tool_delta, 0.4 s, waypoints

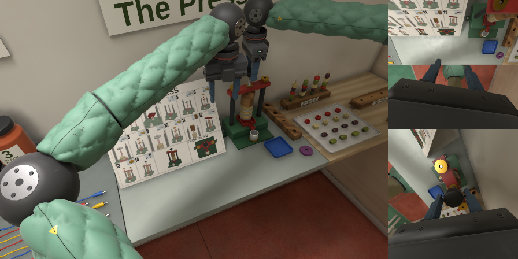R 178 448 757, 0 100 0, -15 0 99, 52. L 64 412 572, 0 100 0, 99 0 15, 57. Base. Camera 725, -4 69 73, 100 6 0

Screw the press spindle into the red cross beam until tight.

R501500500500500395500 L500500500 B500500500
